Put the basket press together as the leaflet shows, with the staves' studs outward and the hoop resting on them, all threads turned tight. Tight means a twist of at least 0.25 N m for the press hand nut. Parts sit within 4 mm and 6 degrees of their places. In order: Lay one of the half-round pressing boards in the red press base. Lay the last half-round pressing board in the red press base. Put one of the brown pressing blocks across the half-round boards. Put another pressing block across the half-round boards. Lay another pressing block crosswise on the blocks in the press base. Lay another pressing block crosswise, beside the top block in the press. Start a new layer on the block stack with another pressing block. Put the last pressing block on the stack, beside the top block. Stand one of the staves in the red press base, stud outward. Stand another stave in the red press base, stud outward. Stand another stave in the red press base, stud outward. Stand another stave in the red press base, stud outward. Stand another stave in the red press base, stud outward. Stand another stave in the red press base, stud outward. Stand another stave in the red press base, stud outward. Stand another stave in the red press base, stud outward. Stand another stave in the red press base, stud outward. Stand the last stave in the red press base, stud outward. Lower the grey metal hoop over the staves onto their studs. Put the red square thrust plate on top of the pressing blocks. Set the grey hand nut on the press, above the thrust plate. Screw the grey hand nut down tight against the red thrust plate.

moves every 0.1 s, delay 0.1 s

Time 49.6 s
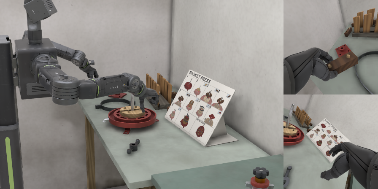C517 R513654689512596524571474566059t512504605i520575605m506575606r491534555l482533550e436612613 L432679871526596494473501404023t513478604i520443605m505443605r492466548l482466543e342612854

L533484440499521499500
L533487439499521500500e534504509
L533488440500521500500e540502508
L533490439500521500500e544500508
L533491439500521500500
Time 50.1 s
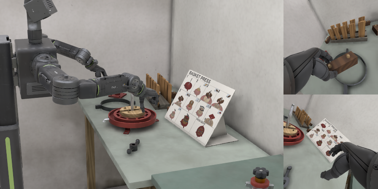C517 R513654689513596524571474566059t512504605i520575605m506575606r491534555l482533550e436612613 L447671843523596485444500417023t513478604i520443605m505443605r492466548l482466543e354614857

L533493439499521500500
L533494439499521500500
L533496439499521499500
L533497439500520499500e558502492
L534500438499519499500e560502488
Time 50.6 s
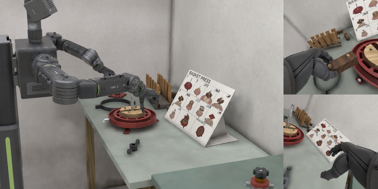C517 R513654689513596524571474566059t512504605i520575605m506575606r491534555l482533550e436612613 L461669818517596479422500437023t513478604i520443605m505443605r492466548l482466543e375615858

L534502438500517500500e563501483
L533507440499516500500e560504479
L531512442500515499500
L526516452499512499500
L517518466499509499500
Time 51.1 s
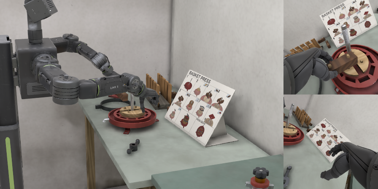C517 R513654689512596524571474566059t512504605i520575605m506575606r491534555l482533550e436612612 L476671793511596475409500459023t513478604i520443605m505443605r492466548l482466543e400616851

L509516481
L503513492500503499500
L501510498
L500509500
L499507501
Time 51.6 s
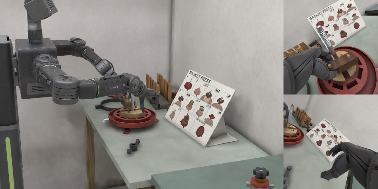C517 R513654689512596524571474566059t512504605i520575605m506575606r491534555l482533550e436612612 L481677784509596474406500466023t513478604i520443605m505443605r492466548l482466543e409621846

hold
hold
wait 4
L499500501
hold
Lt504479493m499511496r500499499l500499499
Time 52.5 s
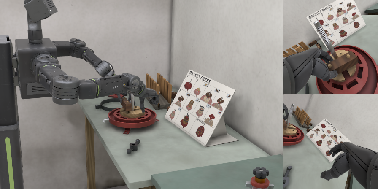C517 R513654689512596524571474566059t512504605i520575605m506575606r491534555l482533550e436612612 L481679784509596474406500467023t513478604i520443605m505443605r492466548l482466543e408622846

L498499501
hold
hold
hold
L500500501499501500500
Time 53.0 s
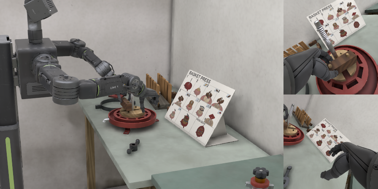C517 R513654689512596524571474566059t512504605i520575605m506575606r491534555l482533550e436612612 L481679784509596474406500467023t515478604i520443605m505443605r492465547l482465542e408622846

L501501502498502499500t500478493i498512497m500509496r499499500
L501502502498503498500
L502503503498504497500
L502504502498503497500
L501505502
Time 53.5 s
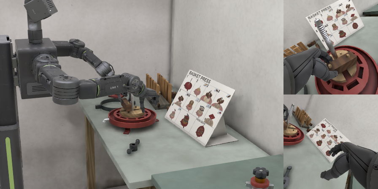C517 R513654689512596524571474566059t512504605i520575605m506575606r491534555l482533550e436612612 L482680784510595472405502470023t513478604i519443605m505443604r491464547l482465542e407623847

L500506501
L499506501
L499506500
L498506500
L498505500
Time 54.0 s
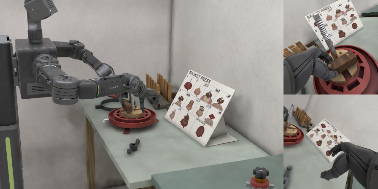C517 R513654689512596524571474566059t512504605i520575605m506575606r491534555l482533550e436612612 L482683785511595471404502471023t513478604i519443605m505443604r491464547l482465542e406624847

hold
L499501500
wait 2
Lt500489497i500506498m500505498
Lt501500500i500501500m500501500
Lt500501500i500499500m500499500
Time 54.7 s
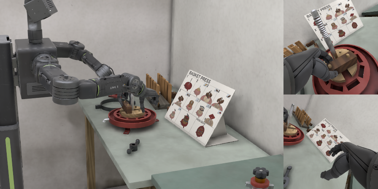C517 R513654689512596524571474566059t512504605i520575605m506575606r491534555l482533550e436612612 L482684785511595471404502471024t513479604i520443605m505443604r491464547l482465542e406625847

Lt500501500i500498500m500498500
Lt500501500i500498500m500498500
Lt500502500i500497500m500497500
Lt500503500i500497500m500497500
Lt499503500m500498500r500500501l500500502
Lr500502505l500501502
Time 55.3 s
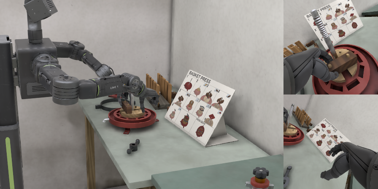C517 R513654689512596524571474566059t512504605i520575605m506575606r491534555l482533550e436612612 L482684785511595471404502471031t514482604i520439605m505439605r491464547l482465542e406625847

Lr500501504l501502505
L499497501l500501503
L499492500r500502503e502493500
L499483501r500502503l500500501e501486502
L498472501500498500500e500483503
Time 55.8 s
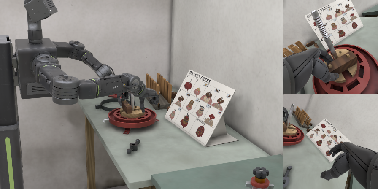C517 R513654689512596524571474566059t512504605i520575605m506575606r491534555l482533550e436612612 L482683785511595471404502471034t513484604i520438605m505438605r491466552l481467547e406625847

L498463507500495500500l501500501e496479506
L498456517499491500500r500499501l501500501
L497456531499487500500l500500501
L496460545498484500500r500499501l500500501
L494468555499482500500l500500501
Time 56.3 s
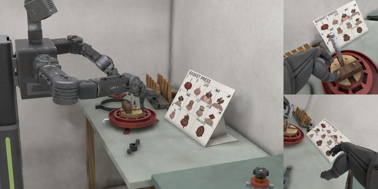C517 R513654689512596524571474566059t512504605i520575605m506575606r491534555l482533550e436612612 L482669789514595471407502463034t513484604i520438605m505438605r491467555l482467548e404617850

L494476562499480500500
L494484565499478499500e468491512
L494490565498477499500l501500501
L494494565499477499500
L494496563499477499500
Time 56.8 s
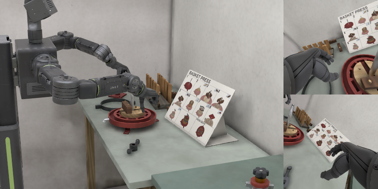C517 R513654689512596524571474566059t512504605i520575605m506575606r491534555l482533550e436612612 L480659814522594474422502438034t513484604i520438605m505438605r491466555l482467549e390612855

L494499562499476499500
L494501561499476499500
L494503560499476499500
L494505559499476499500e490501502
L494507559500477498500e494500501
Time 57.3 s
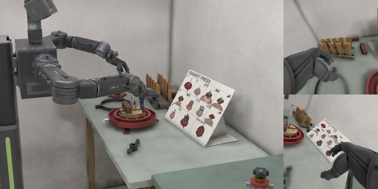C517 R513654689512596524571474566059t512504605i520575605m506575606r491534555l482533550e436612612 L478659840531593481446501416034t513484604i520438605m505438605r491466555l482467550e381613857

L495509559500477498500
L495510560500477498500
L494513560500476498500
L494516561500476498500
L494519561500476498500
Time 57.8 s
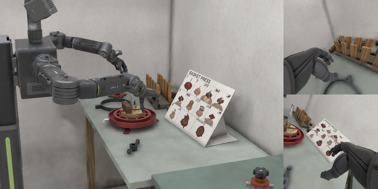C517 R513654689513596524571474566059t512504605i520575605m506575606r491534555l482533550e436612612 L476662862537592490474500404034t513484604i520438605m505438605r491466555l482467550e379614858

L495524561500477499500
L495528559500479499500e519508496
L496533552501481499500
L496536543501483498500
L497536531501486498500
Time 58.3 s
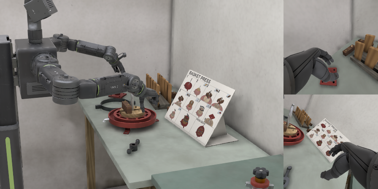C517 R513654689513596524571474566059t512504605i520575605m506575606r491534555l482533550e436612612 L474673890540592503508500400034t513484604i520438605m505438605r491466555l482467550e384617857

L498534520501489499500
L499529511501492499500
L499522505
L499515502500497500500
hold
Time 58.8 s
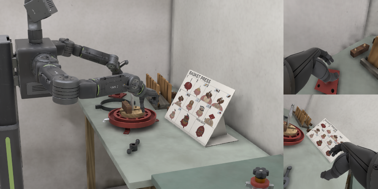C517 R513654689513596524571474566059t512504605i520575605m506575606r491534555l482533550e436612612 L473687899541591510524500403034t513484604i520438605m505438605r491466555l482467550e391623854

hold
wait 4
L500499499
hold
hold
hold
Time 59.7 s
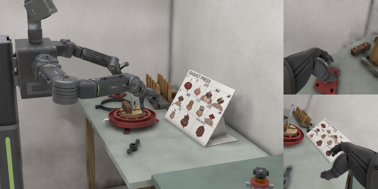C517 R513654689512596524571474566059t512504605i520575605m506575606r491534555l482533550e436612612 L473689899540591510525500403034t513484604i520438605m505438605r491466555l482467550e392624854

B501500500
B507502500
B518506500
B531510499
L502503502500500500500 B542513499
B549515499
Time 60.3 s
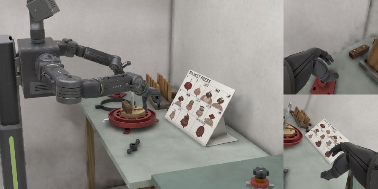C517 R517653692513596525571474566059t512504605i520575605m506575606r491534555l482533550e442612617 L479688903541591511525500403034t513484604i520438605m505438605r491466555l482467550e398624858

B552516500
B550515500
B545514500
L497497499 B537511499
B527508499
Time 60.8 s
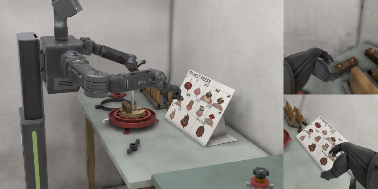C517 R540654709512596524571475566059t512504605i520575605m506575606r491534555l482533550e463612632 L501689919540591510525500403034t513484604i520438605m505438605r491466555l482467550e419624874

B514504500
hold
hold
hold
hold
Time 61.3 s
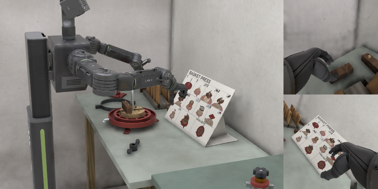C517 R545653713513596524571474565059t512504605i520575605m506575606r491534555l482533550e469612636 L507688923541591511525500403034t513484604i520438605m505438605r491466555l482467550e425624878

hold
hold
hold
hold
hold
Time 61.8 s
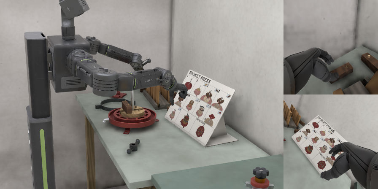C517 R546654713512596524571474565059t512504605i520575605m506575606r491534555l482533550e469612637 L508689923541591510525500403034t513484604i520438605m505438605r491466555l482467550e425624878

hold
L499499500t500501500i500499500m500498500
L497499501t500503500i500497500m500496500
L496499502
L496499502
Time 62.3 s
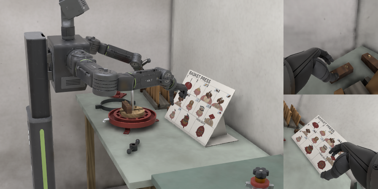C517 R546654713513596524571474565059t512504605i520575605m506575606r491534555l482533550e469612637 L507688923541591511525500403036t513485604i520436605m505436605r491466555l482467550e425624878

L496500501
L497500501
L497501501
L498502500
L498503500500499500500
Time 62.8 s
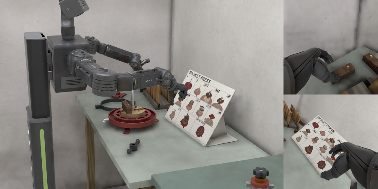C517 R546654713513596524571474565059t512504605i520575605m506575606r491534555l482533550e469612637 L506689924541591511525500403040t513487604i520435605m505434605r491466555l482467550e424624878

L499505500
L499507500
L499507500
L499505499
hold
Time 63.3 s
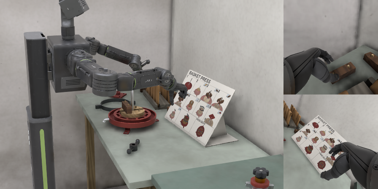C517 R546654713513596524571474565059t512504605i520575605m506575606r491534555l482533550e469612637 L506691924540591511525500403040t513487604i520435605m505434605r491466555l482467550e425625878

hold
L499500500
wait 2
L498503500500500499500
L498507500
L498514500
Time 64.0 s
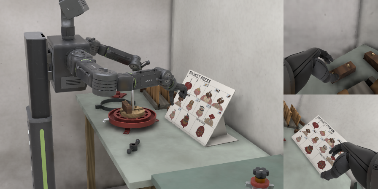C517 R546654713513596524571474565059t512504605i520575605m506575606r491534555l482533550e469612637 L506692924541591511525500403040t513487604i520435605m505434605r491466555l482467550e425626878

L498520500
L498524500
L499524500
L499519500
L499513500
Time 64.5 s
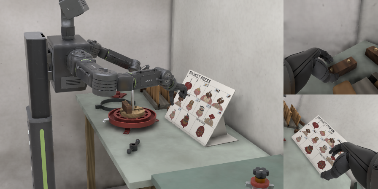C517 R546654713513596524571474565059t512504605i520575605m506575606r491534555l482533550e469612637 L505700924541591511525500403040t513487604i520435605m505434605r491466555l482467550e427630876

L499507499
hold
hold
L499500500
hold
hold
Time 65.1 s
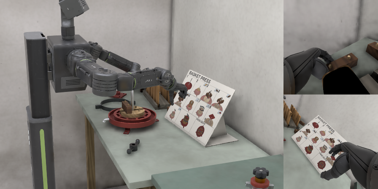C517 R546654713513596524571474565059t512504605i520575605m506575606r491534555l482533550e469612637 L505704925541590511525500403040t513487604i520435605m505434605r491466555l482467550e428632875

Lt500494500i500505500m500504500
hold
Lt500495500i500505500m500504500
Lt500496500i500505500m500504500
Lt500496500i500505500m500504500
Lt500496500i500505500m500504500
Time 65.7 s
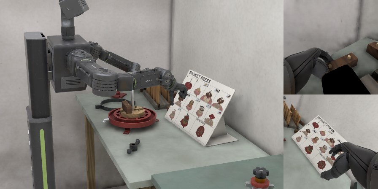C517 R546654713513596524571474565059t512504605i520575605m506575606r491534555l482533550e469612637 L505704925541591511525500403028t513481604i520441605m505439605r491466555l482467550e428632875

Lt500501500i500500499m500504501
Lt500498499i500502499m500499500
Lt501489498i499506499m500503499r500500499l500500499
Lt502479494i499510498m500507497r500500497l500500498
Lt502475492i498513497m500511496
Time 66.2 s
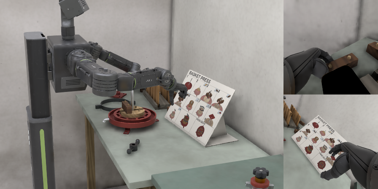C517 R546654713513596524571474565059t512504605i520575605m506575606r491534555l482533550e469612637 L505704925541590511525500403024t513479604i520443605m505442605r491466555l482467549e428632875

Li498513496l501500498
L499496500i498514496m499511496r500500498l501500498
L499490499r500500498
L499480499500501500500r500500498l500500498
L498469499500503500500e488482508
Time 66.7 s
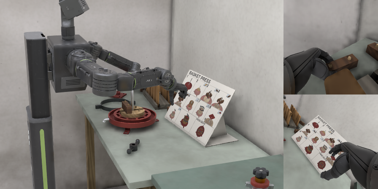C517 R546654713513596524571474565059t512504605i520575605m506575606r491534555l482533550e469612637 L505702924541590511525500403023t512478604i520444605m505443605r492466551l483467546e428631875

L497456497500506500500t503476492r500500498l500500498e481476511
L495445494499509500500e473472513
L493437489499512500500e466471513
L490434484500514500500r500499498l500499499e463473512
L488435477500516499500e461475510
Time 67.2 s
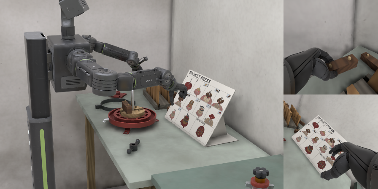C517 R546654713513596524571474565059t512504605i520575605m506575606r491534555l482533550e469612637 L504683922542591506515500401023t512478604i520444606m505443605r492466549l482467544e420622880

L485438469500516500500
L484443461499517500500
L483449454500518500500
L483456448499519500500
L483464442500520500500
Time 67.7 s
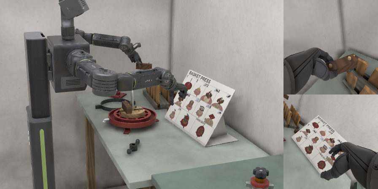C517 R546654713513596524571474565059t512504605i520575605m506575606r491534555l482533550e469612637 L498659908542591497492500400023t512478604i520444606m505443605r492466548l482466543e403613883

L485471438499520500500
L487477434499521500500
L489484432499521500500
L492489430499521500500
L495494430499521500500
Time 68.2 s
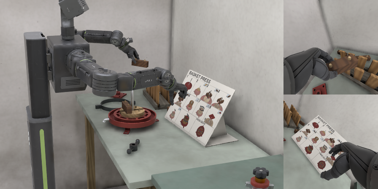C517 R546654713513596524571474565059t512504605i520575605m506575606r491534555l482533550e469612637 L493649881540590485464500407023t512479604i520444606m505443605r492466548l482466543e393611882

L497498429499521500500
L499501429499521500500
L501505429499521500500t504476492r500499499l500499499e522499502
L503508429499521500500e528499502
L505510430500521500500e535500501
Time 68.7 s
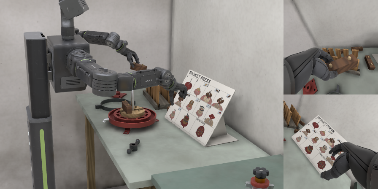C517 R546654713513596524571474565059t512504605i520575605m506575606r491534555l482533550e469612637 L493649852534590474439500421023t513479604i520444606m505443605r492465547l482465543e396611883

L507513430500521500500e542503499
L508516431499520500500e547504496
L509519432499519500500
L509521434499518500500
L508525435499517500500
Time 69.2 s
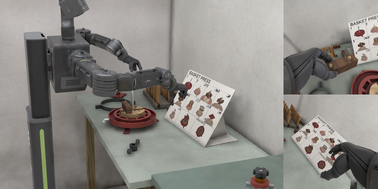C517 R546654713513596524571474565059t512504605i520575605m506575606r491534555l482533550e469612637 L497655824525591466419500441023t513479604i520444606m505443605r492465547l482465542e413612882

L507529436499516500500
L504534439499515500500
L501538442499514499500e544526477
L497539451500512499500
L493536462500510499500
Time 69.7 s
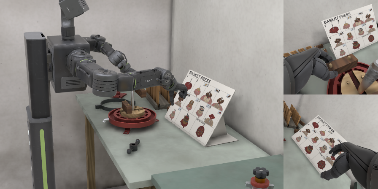C517 R546654713513596524571474565059t512504605i520575605m506575606r491534555l482533550e469612637 L499668798517590461408500460023t513479604i520444606m505443605r492465547l482465542e435621875

L492528476500507500500
L494517488
L497509497
L499506500
L499505501
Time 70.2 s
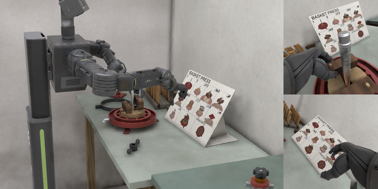C517 R546654713513596524571474565059t512504605i520575605m506575606r491534555l482533550e469612637 L497678790514590460405500468023t513479604i520444606m505443605r492465547l482465542e441628870

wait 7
L498500501
hold
hold
L499499501
hold
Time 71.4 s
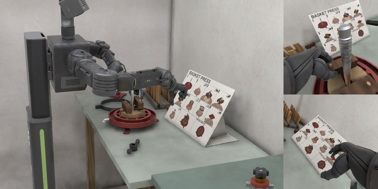C517 R546654713513596524571474565059t512504605i520575605m506575606r491534555l482533550e469612637 L497679790514590460405500467023t513479604i520444606m505443605r492465547l482465542e440629870

hold
L498500500499499499500
L497502500497499499500
L496504500496498498500
L495505500496498498500
L496506500496498498500
L497506500
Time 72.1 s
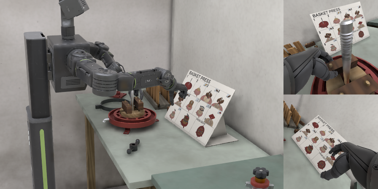C517 R546654713513596524571474565059t512504605i520575605m506575606r491534555l482533550e469612637 L497680790516589456406500466023t513479604i520444606m505443605r492465547l482465542e439631870

L498507500
L499507500
L499507500
L499506500
L498505501e502500498
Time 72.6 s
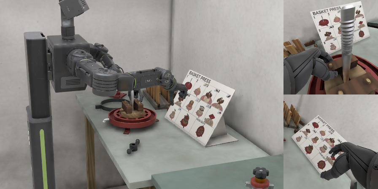C517 R546654713513596524571474565059t512504605i520575605m506575606r491534555l482533550e469612637 L496683790517588455406500465023t513479604i520444606m505443605r492465547l482465542e437633870

hold
hold
L499500500
Lt502476492i499513496r500499500
hold
Lt501482495i499510498m500508497
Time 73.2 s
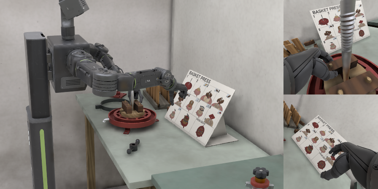C517 R546654713513596524571474565059t512504605i520575605m506575606r491534555l482533550e469612637 L496684790517588455406500465023t513479604i520444606m505443605r492464547l482465542e438633870

Lt500494499i499503499m500503499
Lt500501500i499500500m500499500r500501500
Lt500501500i499499500
Lt500501500i500498500m500498500
Lt500502500i500497500m500498500
Lt500504500i500495500m500495500r500500501l500501501
Lm500497500
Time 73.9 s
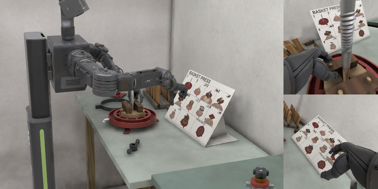C517 R546654713513596524571474565059t512504605i520575605m506575606r491534555l482533550e469612637 L496685790517588455406500465028t513481605i520441606m505441605r492465547l482465542e438633870

Lt500502499r500501505l501502504
Lr500501504l500501503
L499498501t500499500i500500499r500502504l501501505
L499494501r500500504
L499488501l500500503
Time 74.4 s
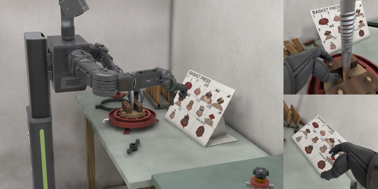C517 R546654713513596524571474565059t512504605i520575605m506575606r491534555l482533550e469612637 L496684790517588455406500465035t513484604i520437606m505438605r492466552l482467547e438633870

L499478501r500500502
L499469503501500499500l500500501
L499462510503501499500
L499458520504503498500e487468514
L500457533506505497500e473463521
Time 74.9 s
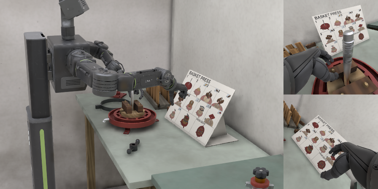C517 R546654713513596524571474565059t512504605i520575605m506575606r491534555l482533550e469612637 L496675791518588456406501465034t513484605i520437605m505438605r492467555l482467550e438629872

L500457544506506495500e459463523
L500459551507507494500e449466523
L500462555508507493500
L500464557509508493500
L500466559509508493500
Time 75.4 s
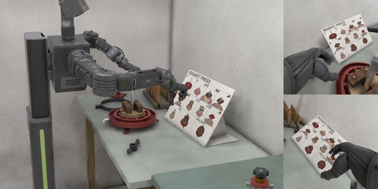C517 R546654713513596524571474565059t512504605i520575605m506575606r491534555l482533550e469612637 L497659808520591463404510473034t513484605i520437605m505438605r492467555l482467550e422614880

L500468560508509492500
L500470560508509491500
L500471561508509490500
L500472562508509490500
L500473563508509490500
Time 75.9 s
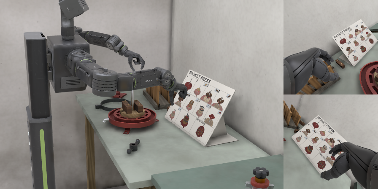C517 R546654713513596524571474565059t512504605i520575605m506575606r491534555l482533550e469612637 L497646833526592471403523488034t513484605i520437605m505438605r492467555l482467550e399610883

L500475563507509490500
L501476563507509491500
L501478563506509491500
L500483559505507492500
L500488551504506493500
